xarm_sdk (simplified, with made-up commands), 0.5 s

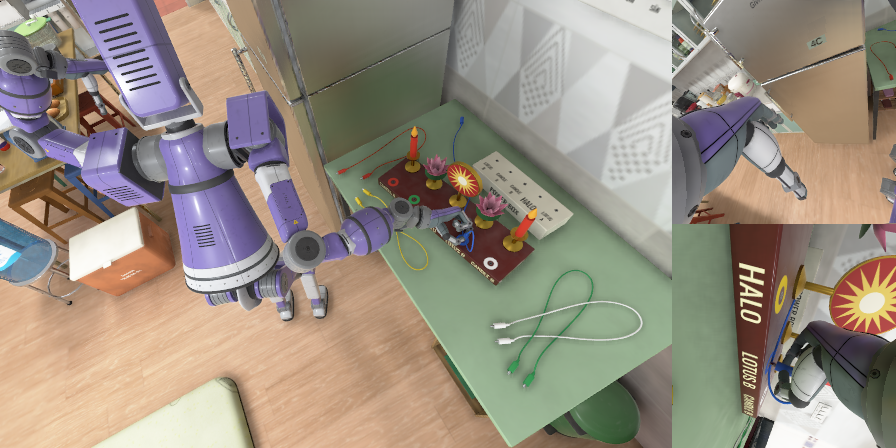R -151 -704 58, -70 -60 -40, 65 -76 -1, 2, tips 17 34 106, 18 57 108, 6 45 62, -10 43 55. L 267 217 429, 0 0 -100, -82 57 0, 96, tips 15 12 123, 21 -106 124, 4 -106 125, -13 -107 122. Base. Camera -556 -434 924, 51 11 -85, -8 -98 -17
right.set_servo_cartesian([-151.1, -704.0, 57.8, -178.1, 66.5, 42.7])
right.set_gripper_position(20)
right.move_thumb(17.3, 34.0, 106.2)
right.move_index(18.3, 57.0, 108.4)
right.move_middle(6.3, 45.4, 62.2)
right.move_ring(-10.1, 43.0, 55.5)
left.set_servo_cartesian([267.3, 217.4, 429.2, -179.7, -0.1, -124.8])
left.set_gripper_position(850)
left.move_thumb(15.1, 12.1, 123.1)
left.move_index(21.1, -105.7, 124.2)
left.move_middle(4.0, -106.2, 125.3)
left.move_ring(-12.5, -106.9, 121.5)
base.move(0.0, 0.0, 0.0)

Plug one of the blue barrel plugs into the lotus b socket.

right.set_servo_cartesian([-160.0, -719.9, 58.4, -178.1, 66.5, 42.6])
right.set_gripper_position(5)
right.move_thumb(17.0, 41.1, 103.2)
right.move_index(20.3, 49.0, 104.4)
right.move_middle(6.3, 45.1, 62.5)
right.move_ring(-10.1, 42.5, 55.8)
